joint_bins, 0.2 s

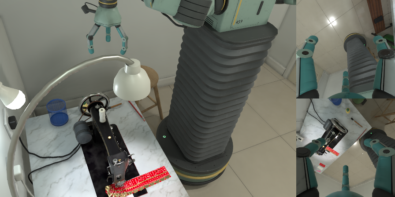R joints 111 35 68 110 37 115 -107, 98 -632 413, 4 -5 -100, -20 98 -6, 106, tips 0 -64 147, 52 30 147, -52 30 147. L joints 105 6 -80 77 -126 131 -64, 499 -29 450, 0 0 -100, 0 -100 0, 142, tips 0 82 147, 71 -41 147, -71 -41 147. Torso joints 450. Camera 893 -865 923, -65 34 -68, 41 91 7

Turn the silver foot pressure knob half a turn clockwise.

121 122 141 123 147 122 118 158 128 132 128 123 125 128 133 125 128 128 128 128 128 128 128 128 255 128 128 128 128 128 128 128 128 128 128
